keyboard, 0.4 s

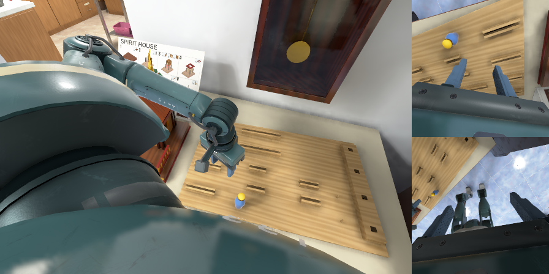R 375 175 30, 0 100 0, 66 0 -75, 110. L 47 479 312, 9 99 8, -69 0 72, 52. Base. Head 49 49. Camera 629, 0 75 66, 100 0 0

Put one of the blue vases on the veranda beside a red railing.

B 1 -4 -1.4
